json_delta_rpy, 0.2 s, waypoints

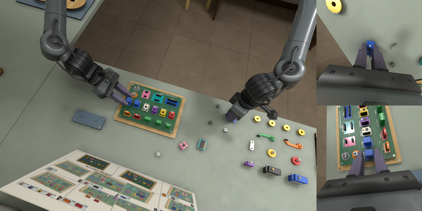R 274 -110 38, 0 70 -71, 100 0 0, 28. L 201 298 20, 0 0 -100, 87 -49 0, 17. Base. Camera 595 62 703, -45 -6 -89, -29 95 8

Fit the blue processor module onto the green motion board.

{"right": {"position": {"x": 0.3, "y": -8.5, "z": 8.9}, "rotation": {"roll": -1.6, "pitch": -3.5, "yaw": 3.4}}, "left": {"position": {"x": 0.9, "y": -6.8, "z": 12.2}, "rotation": {"roll": 0.0, "pitch": 0.0, "yaw": -4.1}, "grip": 0.00}, "base": {"forward": -0.1, "left": 0.2, "turn_left": 0.0}}
